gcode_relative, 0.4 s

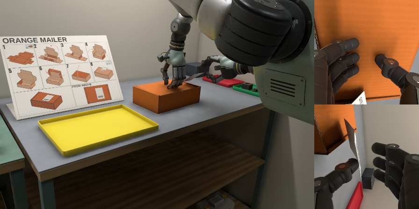R 542 -110 154, 96 15 -25, 24 4 97, 20, tips 0 -21 144, 23 16 146, 0 17 147, -23 17 146. L 607 31 93, 15 3 -99, 98 15 15, 22, tips 0 22 145, 23 -20 146, 0 -18 146, -23 -18 146. Base. Camera -260 649 367, 79 -51 -33, -53 -85 5

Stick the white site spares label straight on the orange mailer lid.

T1 G91 G1 X0.6 Y-0.3 Z-0.2 A0.0 B0.0 C0.0 S18.3
T1 M100 (thumb) 0.0 1.0 0.7
T2 G91 G1 X-5.4 Y-1.3 Z-0.5 A0.0 B0.0 C0.0 S30.5
T2 M100 (index) 0.0 -1.0 0.2
T2 M100 (middle) 0.0 -2.5 0.3
T2 M100 (ring) 0.0 -1.4 0.3
